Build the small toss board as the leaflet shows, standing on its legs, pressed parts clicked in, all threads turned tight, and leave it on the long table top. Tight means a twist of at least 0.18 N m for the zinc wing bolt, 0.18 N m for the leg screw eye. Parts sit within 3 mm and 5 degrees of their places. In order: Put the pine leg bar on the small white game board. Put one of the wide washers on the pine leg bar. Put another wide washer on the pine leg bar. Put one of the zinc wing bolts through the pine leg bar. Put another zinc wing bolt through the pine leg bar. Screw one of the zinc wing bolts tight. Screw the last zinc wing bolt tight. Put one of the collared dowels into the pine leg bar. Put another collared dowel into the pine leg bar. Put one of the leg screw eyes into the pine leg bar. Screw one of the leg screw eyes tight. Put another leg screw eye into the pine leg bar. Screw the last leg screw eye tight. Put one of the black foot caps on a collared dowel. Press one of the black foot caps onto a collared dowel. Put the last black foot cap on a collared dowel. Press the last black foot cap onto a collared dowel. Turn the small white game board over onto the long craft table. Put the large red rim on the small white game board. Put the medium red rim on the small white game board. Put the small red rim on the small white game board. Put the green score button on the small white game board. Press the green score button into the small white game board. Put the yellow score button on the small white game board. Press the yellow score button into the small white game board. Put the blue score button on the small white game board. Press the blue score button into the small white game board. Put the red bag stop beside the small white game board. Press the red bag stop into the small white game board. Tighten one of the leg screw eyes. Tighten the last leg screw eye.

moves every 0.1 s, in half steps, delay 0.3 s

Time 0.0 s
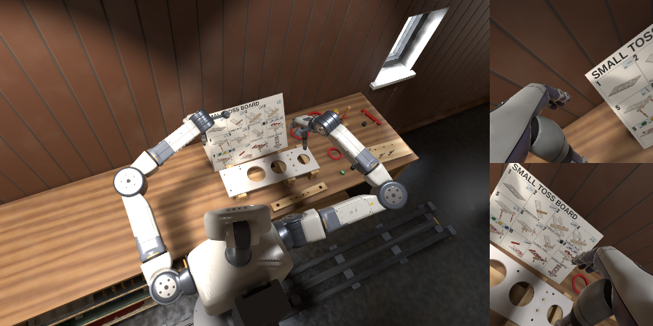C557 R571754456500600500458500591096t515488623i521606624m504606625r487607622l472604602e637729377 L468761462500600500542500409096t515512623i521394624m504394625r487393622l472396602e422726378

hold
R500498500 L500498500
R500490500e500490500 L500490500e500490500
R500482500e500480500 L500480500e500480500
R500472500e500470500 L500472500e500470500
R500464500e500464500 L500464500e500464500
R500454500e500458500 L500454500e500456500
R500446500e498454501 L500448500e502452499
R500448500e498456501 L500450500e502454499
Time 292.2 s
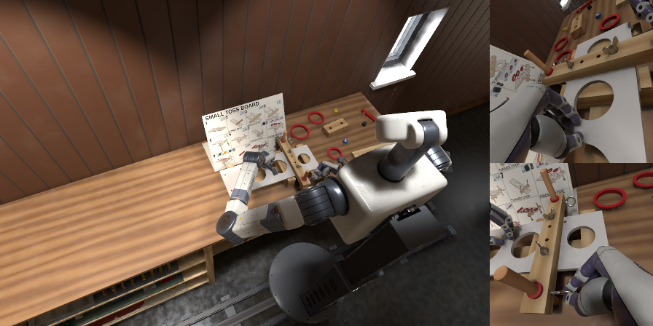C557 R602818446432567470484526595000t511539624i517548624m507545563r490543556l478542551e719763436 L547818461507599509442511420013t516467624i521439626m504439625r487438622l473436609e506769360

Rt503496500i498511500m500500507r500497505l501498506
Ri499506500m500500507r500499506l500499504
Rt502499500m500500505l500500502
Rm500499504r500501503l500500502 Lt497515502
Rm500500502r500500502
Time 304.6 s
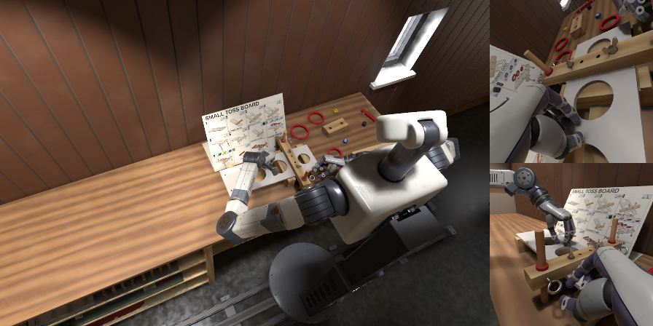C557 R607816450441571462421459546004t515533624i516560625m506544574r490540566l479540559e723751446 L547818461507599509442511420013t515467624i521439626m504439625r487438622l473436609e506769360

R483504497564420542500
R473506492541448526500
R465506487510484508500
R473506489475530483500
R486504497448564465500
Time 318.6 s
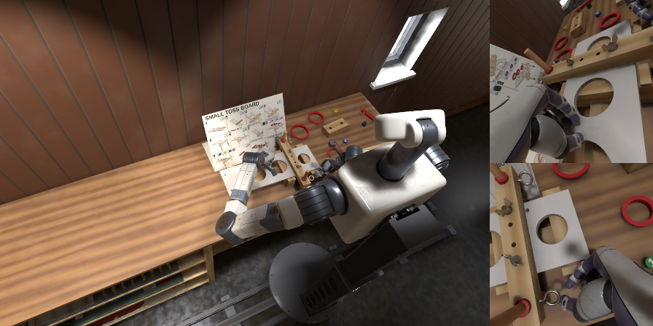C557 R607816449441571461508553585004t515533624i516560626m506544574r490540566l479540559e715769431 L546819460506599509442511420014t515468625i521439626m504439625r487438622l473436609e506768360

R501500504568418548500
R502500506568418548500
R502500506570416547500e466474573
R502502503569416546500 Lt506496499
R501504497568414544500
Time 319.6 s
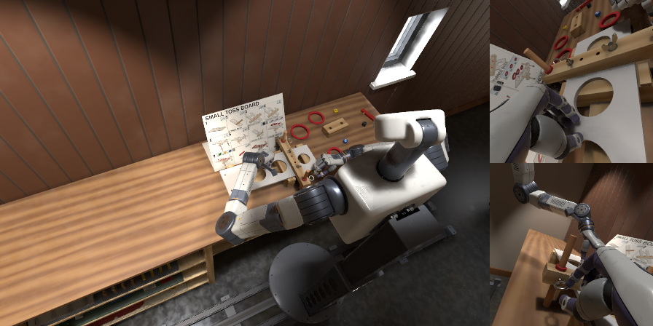C557 R606816449441571462427433489004t515533624i516561626m506544574r490540566l479540559e714752455 L546819460506599509442511420013t515468624i521439626m504439625r487438622l473436609e506768360

R478506488473532482500
R491502497445564464500
R501500502434580458500
R502500503432584456500t501502500
R501500502431584454500t501503500
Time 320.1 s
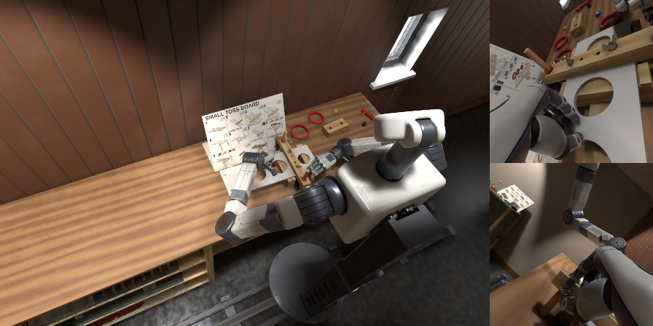C557 R601817445441571462444430456005t515532624i516561626m506544574r490540566l479540559e705755459 L546819460506599509442511420013t515468624i521439626m504439625r487438622l473436609e506768360

R501500502430584455500
R501502502430584455500t503505499
R501502502431584454500
R501502502431584454500t503505499
R504502502430584453500t502505499e484560425 Lt505496499
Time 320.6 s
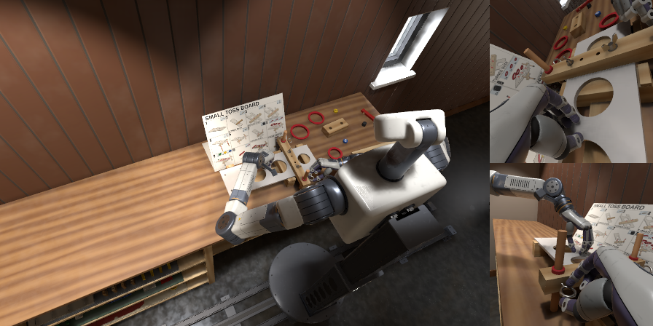C557 R601817445441571461421458545007t513530625i516561626m506544574r490540566l479540559e719755447 L546819460506599509442511420014t515468624i521439626m504439625r487438622l473436609e506768360

R504502502430584453500
R501502502433584453500i500499499e435566466
R501502502433584453500t501503499
R501500502431582454500i499499499 Lt506496500
R500500500436574458500t500502499i499499500
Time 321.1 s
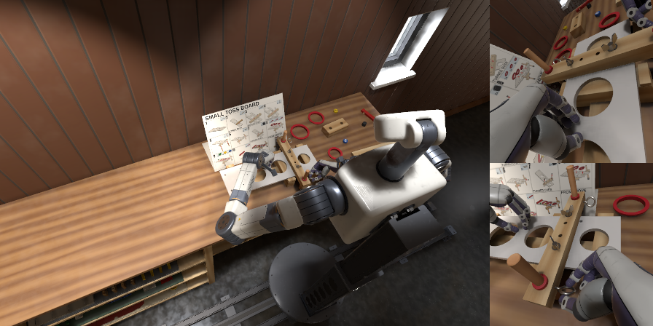C557 R601817445441570461473528592004t516533624i516561626m506544574r490540566l479540559e718768428 L546819460506599509442511420013t515468624i521439626m504439625r487438622l473436609e506768360

R500500500448560465500
R502502499460546472500t502501500
R503502498470534479500i500496499
R501500497482518488500
Rt504503500i500493499
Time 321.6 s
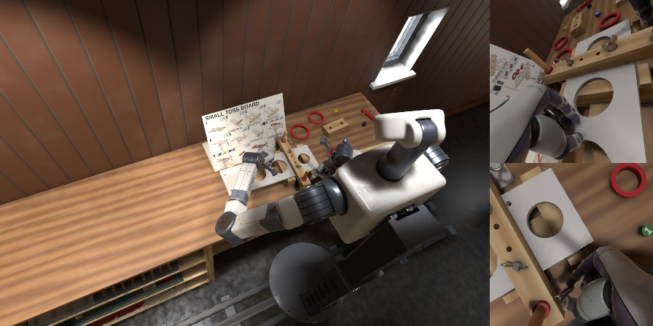C557 R601817446440570462545569557005t513534624i515563626m506544574r490540566l479540559e696782424 L546819460506599509442511420013t515468624i521439626m504439625r487438622l473436609e506768360

Rt504503499
Rt504503499i501492498
Ri501491497
R498502504517482511500i501490497
R499502506540452528500e573470512
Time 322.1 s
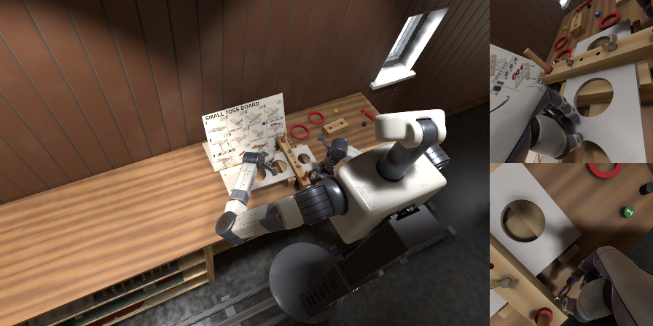C557 R601817445441571461559570539007t514532624i515565627m506544574r490540566l479540559e689785423 L546819460506599509442511420014t515468624i521439626m504439625r487438622l473436609e506768360

R507498510554434538500t504504499i501490497
R517494515554434538500
R528492520547442531500i501493498
R532492522539454527500t502503500
R527494518527470518500t500502500i499503501 Lt505497499
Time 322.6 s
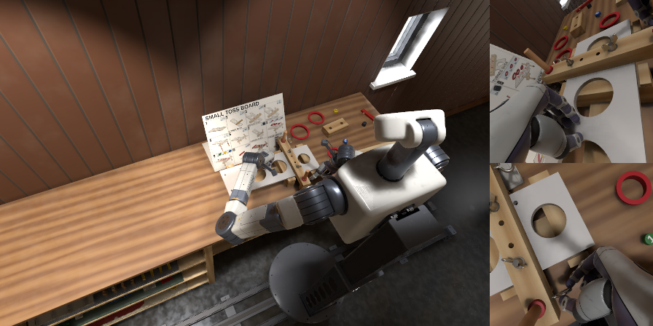C557 R602817446441571461528563573003t516533624i516558624m506544574r490540566l479540559e701780425 L546819460506599509442511420013t515468624i521439626m504439625r487438622l473436609e506768360

R514498510513486508500t498499501i499506502
Rt497497501i499506502
Ri499504501
hold
R502500503
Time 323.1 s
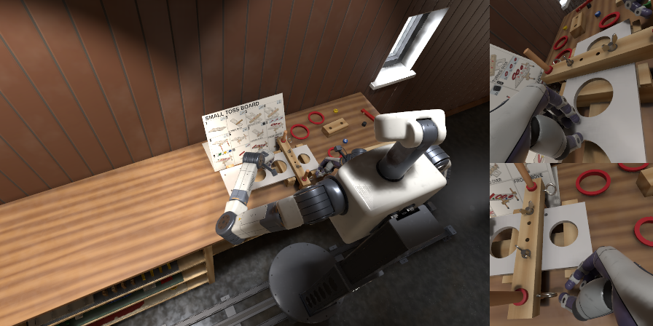C557 R608816449441571462495544590001t517535624i516558625m506544574r490540566l479540559e719768427 L546819460506599509442511420014t514468624i521439626m504439625r487438622l473436609e506768360

R509492506
R518478509 Lt505496500
R532460515
R543448517e544442526
R549442520
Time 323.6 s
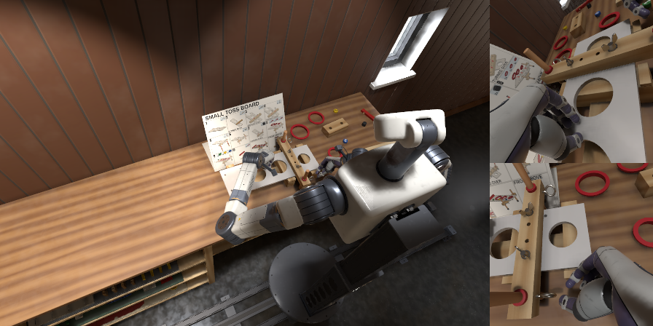C557 R609815450441571462495544590004t515533625i516560625m506544574r490540566l479540559e719767427 L546819460506599509442511420014t514468624i521439626m504439625r487438622l473436609e506768360

R548442521
R535456517
R521472510
R509488506
R504496502
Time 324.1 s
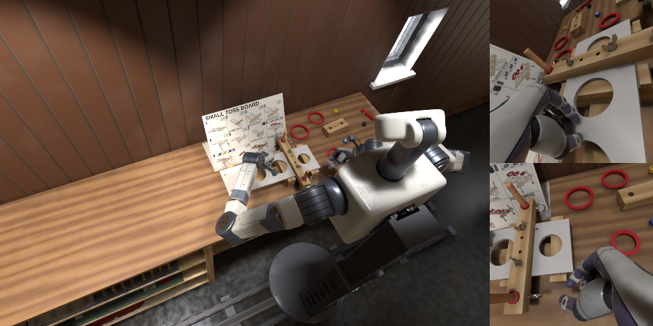C557 R620801454441571462495544590004t515533625i516560625m506544574r490540566l479540559e730752432 L546819460506599509442511420014t514468624i521439626m504439625r487438622l473436609e506768360

hold
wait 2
Rt500498500i500504501m500500501
Rt499488502i499516503m499501514
Rt499472502i501529503m498515536
Rt500462499i505534499m498544546
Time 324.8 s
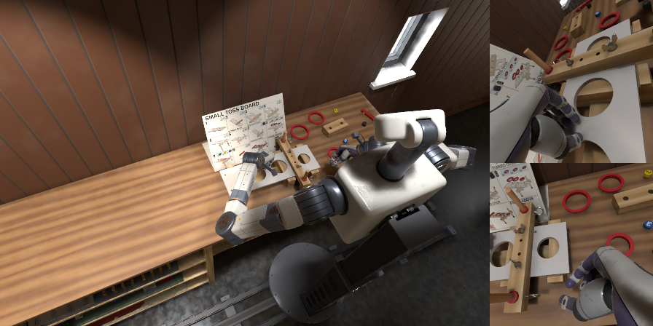C557 R622798455441571462495544590004t515533625i516560625m506544574r490540566l479540559e733747434 L546819460506599509442511420013t514468624i521439626m504439625r487438622l473436609e506768360

Rt501467496i505529495m499555534
Ri507517496m502542514
Rm502525502 Lt506497499
hold
Lt506497500
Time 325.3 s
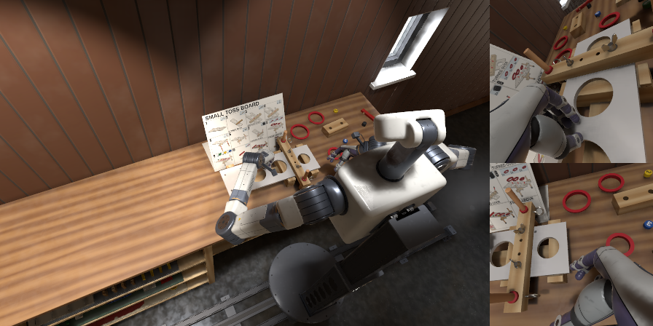C557 R622798455441571462495544590086t515493624i520598627m504590625r490540566l479540559e733747434 L546819460506599509442511420013t514468624i521439626m504439625r487438622l473436609e506768360

hold
R502502503t500510502i500496500m500494500
R507506507504494499500t500517502i500489500m500488500
R517510511509484496500t500516501m500488500
R530518516517474493500t500511500m501488500
R542524523523464492500t499510500i501492499m501488500
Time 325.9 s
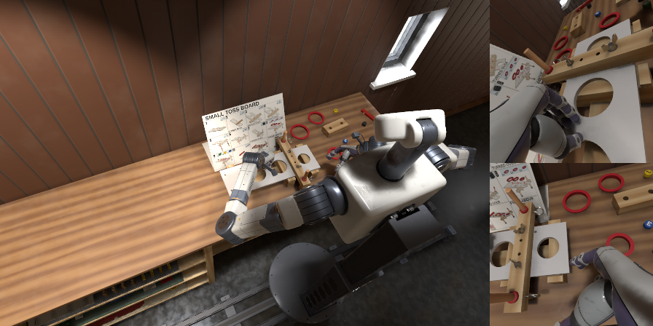C557 R622798455441571462495544590096t515490623i523601626m506605625r490540566l479540559e733747434 L546819460506599509442511420014t514468625i521439626m504439625r487438622l473436609e506768360

R548528526527460490500t499514500i500489500m500488500
R548528526528458488500t500513500i500488500m500488500
R547528524527460490500t500510500i500488500m500488500
R547528524527460490500t501501500i500498500m500498500
R547528524528458488500t501518496i499490499m500491498r500500498l500500499
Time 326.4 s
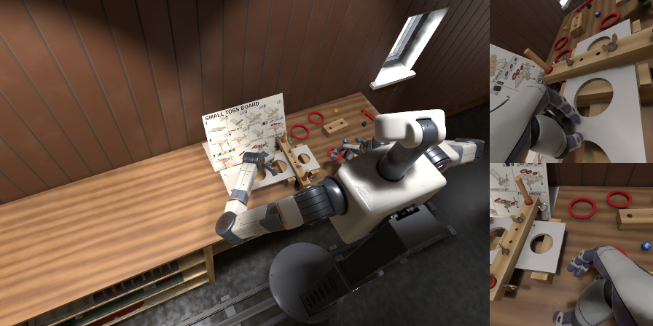C557 R630804459455581461475530592057t515512625i524585625m507585625r490540566l479540559e737737436 L546819460506599509442511420014t514468625i521439626m504439625r487438622l473436609e506768360

R547528524528458488500t500504499i500497500m500497499r499500500l500499500
R549528523528458488500t502521494i499487498m499487497r500500498l500500499
R548528521527460490500t499492501i501500500m500500501r500500501l500500501
R548530521527458490500
R549530523527458490500 Lt505497499
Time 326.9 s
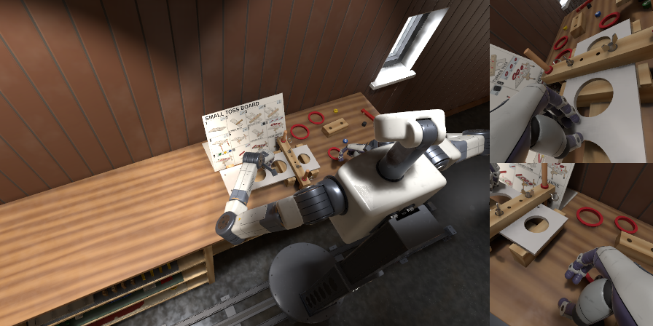C557 R643811465477593471444512582027t516530623i523572625m506572624r490540565l478539559e740727438 L546819460506599509442511420014t514468625i521439626m504439625r487438622l473436609e506768360

R549530523528460488500t500495501
R548530521527460490500
R537524516521468491500
R525514512516478495500
R513508506
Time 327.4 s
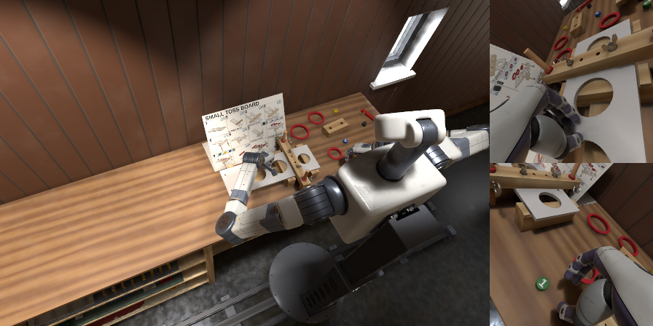C557 R656819471494599489418502558034t515522624i524571625m506571625r490540566l478539559e741721439 L546819460506599509442511420014t514468624i521439626m504439625r487438622l473436609e506768360

hold
hold
hold
R499510503
R498522504
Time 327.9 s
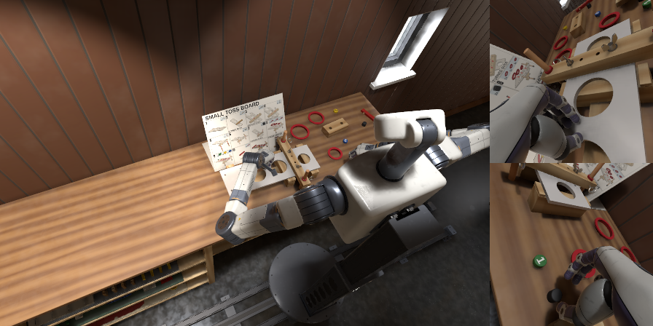C557 R662822473500600500410500543034t515522624i524571625m506571625r490540566l478539559e741719440 L546819460506599509442511420014t514468624i521439626m504439625r487438622l473436609e506768360

R497534502
R497540502 Lt506497500
R499540503
R501534504
R499524503
R500516500
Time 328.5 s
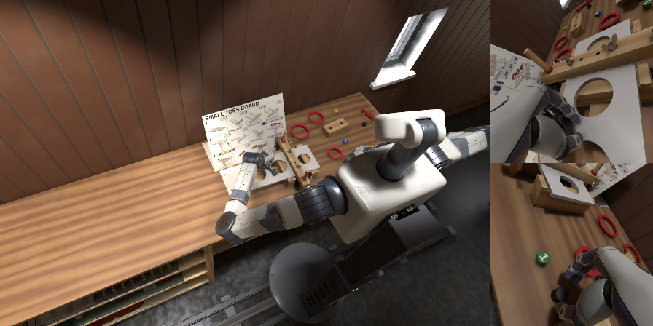C557 R662828473500600500410500543034t515522624i524571625m506571625r490540566l478539559e740725440 L546819460506599509442511420014t514468624i521439626m504439625r487438622l473436609e506768360

R501510502
hold
hold
Rt500505500i500496500m500495500
hold
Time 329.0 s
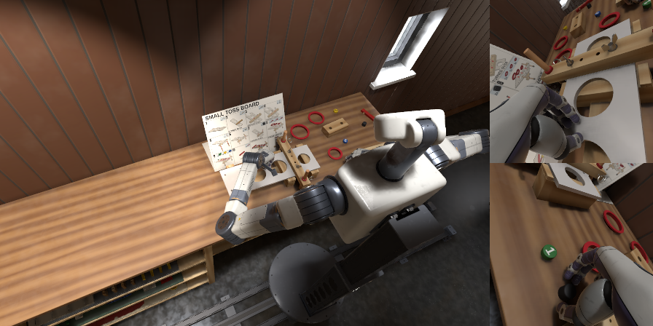C557 R662834474500600500410500543034t515522624i524571625m506571625r490540566l478539559e738729440 L546819460506599509442511420014t514468624i521439626m504439625r487438622l473436609e506768360

Rt500505500i500496500m500495500
Rt500504500i500496500m500495500
Rt500503500i500496500m500495500
Rt500503500i500496500m500495500
Rt500504500i500496500m500495500 Lt506496500
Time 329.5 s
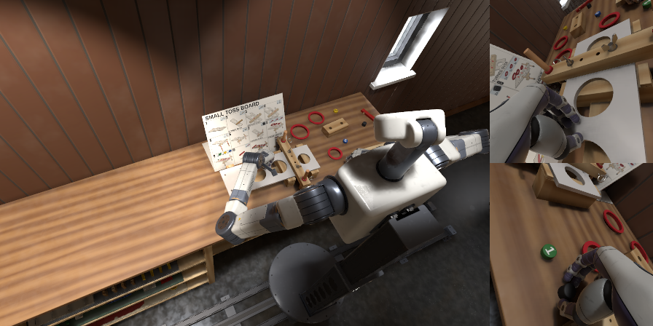C557 R662834474500600500410500543024t515527624i524567625m506566625r490540566l478539559e738729440 L546819460506599509442511420014t514468624i521439626m504439625r487438622l473436609e506768360

Rt500499500i500496500m500499500
Ri500496500
Rt500505499i499499500m500497499
Rt501514497i499497499m499493498r500500498l501500498
Rr500500497
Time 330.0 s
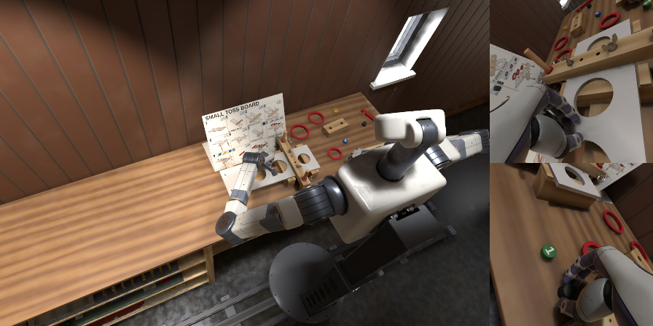C557 R662834474500600500410500543018t515528625i524562625m506562626r490540566l478539559e738729440 L546819460506599509442511420013t514468625i521439626m504439625r487438622l473436609e506768360

Rt501514496i499495498m500493497l501501497
Rt501514496i499494498r500500497
Rr500500497l501500498 Lt506497499
Rm499492497r500500497l500500498
Rr500500497l500500498
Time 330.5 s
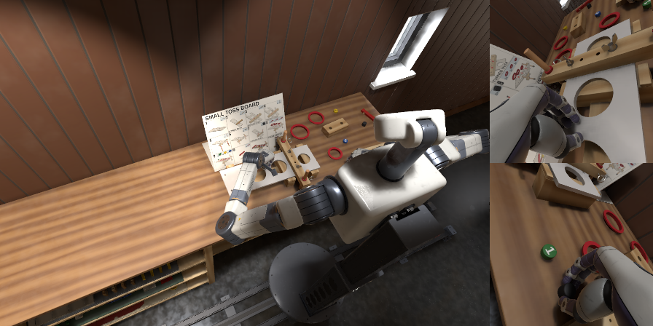C557 R662834474500600500410500543015t515531624i524562625m506561626r490540563l479540557e738729440 L546819460506599509442511420013t514468625i521439626m504439625r487438622l473436609e506768360

Lt505497500
R500496500t501515495m500492496r500501497l500501498
R500488500l500501498
R498474501500498500500l500501498
R496458501r500501498l500501498
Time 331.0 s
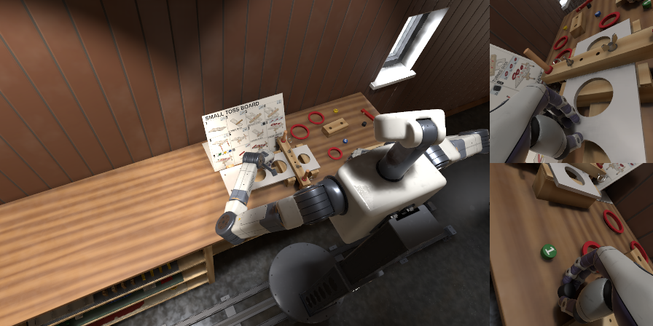C557 R662834474500600500410500543015t515531624i524561625m506560626r490540559l479540554e738729440 L546819460506599509442511420014t514468624i521439626m504439625r487438622l473436609e506768360

R488436496500494500500
R477414491500486500500
R468398488500480500500t501516495i499493497r499502499
R461390485499478498500t501517494i498492497m500490496
R459390482497478499500t501519494i498491497
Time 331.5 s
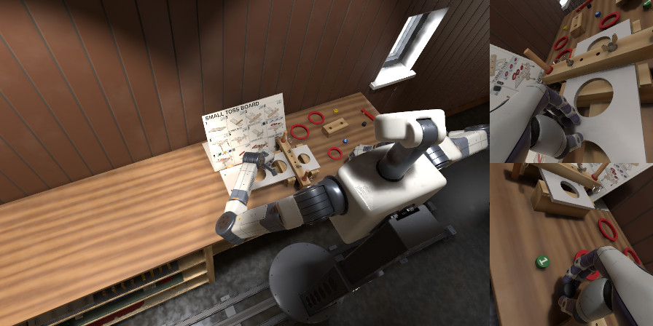C557 R660822473500600501408500540015t515531624i524562625m506560625r490542556l478542551e740723440 L546819460506599509442511420014t514468625i521439626m504439625r487438622l473436609e506768360

R457390483498476501500
R448404479498472501500m499490495
R432428470498462501500i499492497
R415458463498454501500
R400482458500446500500
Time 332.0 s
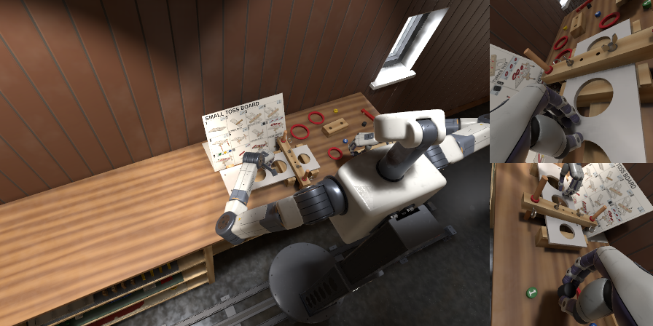C557 R650794469500600501402500521014t515531624i524561625m507561626r490543555l478542551e742708440 L546819460506599509442511420014t514468625i521439626m504439625r487438622l473436609e506768360

R390496453500440500500
R387502452500436500500e392632572
R387502452499436498500e374610574 Lt505497499
R387502452499438498500e359588569
R389500451498440501500
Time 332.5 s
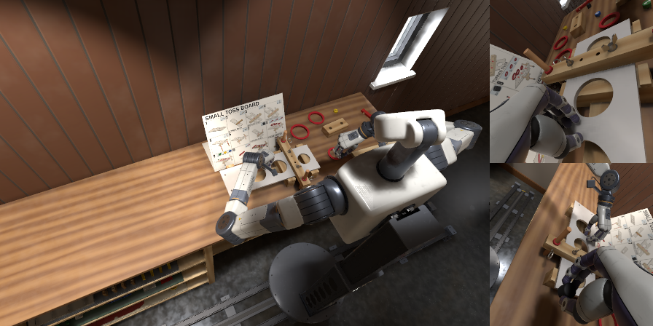C557 R626786457500600501403500475014t515531624i524561625m506560625r490543555l478542551e732730449 L546819460506599509442511420014t514468625i521439626m504439625r487438622l473436609e506768360

R390500450498440501500
R405500458500446500500
R427500469500460500500
R457500483500478500500
Lt505498500
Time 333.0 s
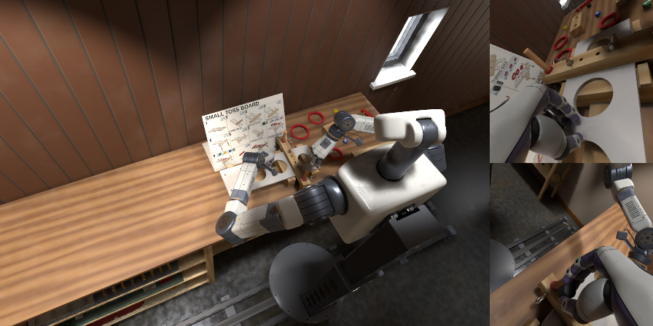C557 R598786445500600500431500428014t515531624i524561625m506560625r490543555l478542551e696752466 L546819460506599509442511420014t514468624i521439626m504439625r487438622l473436609e506768360

hold
R502500503498500501500
hold
R498502501500500500500 Lt506497500
hold
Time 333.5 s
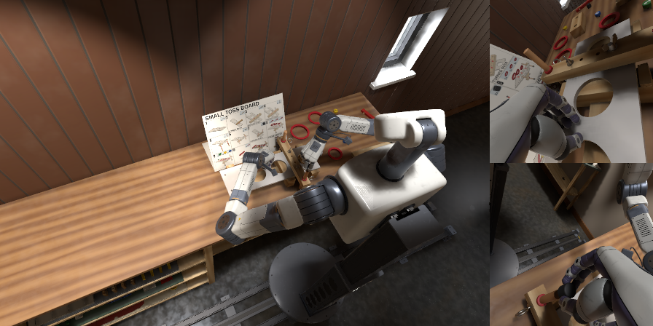C557 R590786441500600500442500419014t515531624i524561625m506560625r490543555l478542551e680755470 L546819460506599509442511420014t514468624i521439626m504439625r487438622l473436609e506768360

hold
R501506502
R502510503501500502500
R502518503 Lt506497500
R501522502501500502500
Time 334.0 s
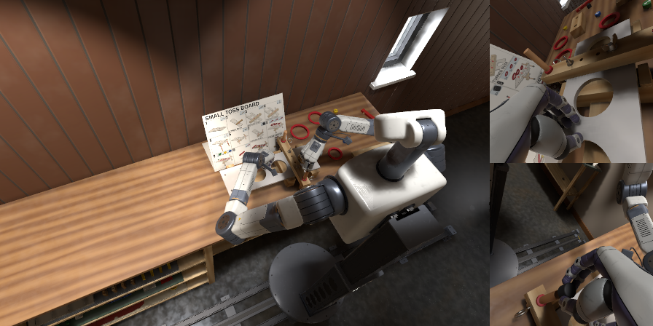C557 R590786441500600500442500418014t515531624i524561625m506560625r490543555l478542551e680755470 L546819460506599509442511420014t514468624i521439626m504439625r487438622l473436609e506768360

R501522502501500502500
R501516502
R501510502
R499508503
R499508503
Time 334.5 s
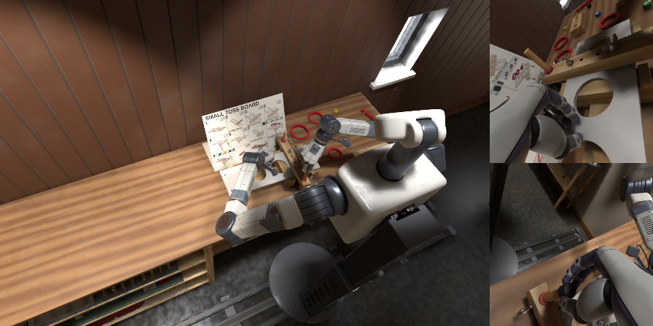C557 R590791441499600501442500419014t515531624i524561625m506560625r490543555l478542551e681756468 L546819460506599509442511420014t514468625i521439626m504439625r487438622l473436609e506768360

hold
hold
hold
R501506502
R501512502
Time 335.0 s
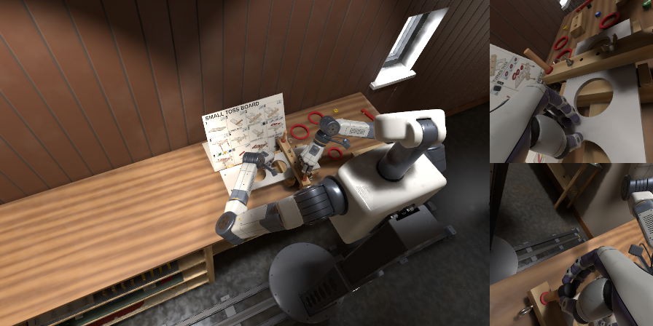C557 R590793441499600501442500418014t515531624i524561625m506560625r490543555l478542551e682757468 L546819460506599509442511420013t514468625i521439626m504439625r487438622l473436609e506768360

R501514502
R501512502t501514496i499494499m500492497
Rt500505499i500498500m500497499
Rt500499500i500501500m500501500
Rt500497500i500503500m500503500
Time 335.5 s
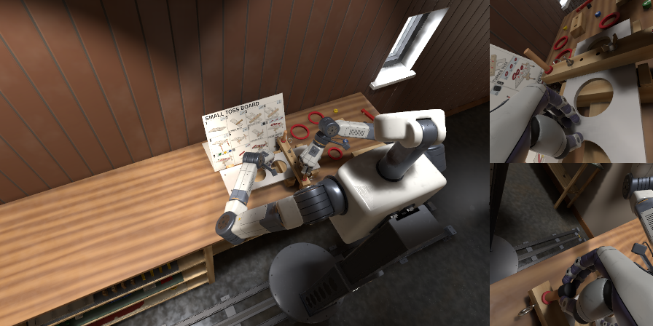C557 R590795441499600501442500418014t515531624i524561625m506561625r490543555l478542551e682757467 L546819460506599509442511420014t515468625i521439626m504439625r487438622l473436609e506768360

Rt500495500i500505500m500505500
Rt501491500i500511500m500511500r500498504l500498504
Ri500507500l500499503
Rt500496500m500505500r500498507l501498506
Rt500499500i499501500r500500504l501500503 Lt505497499
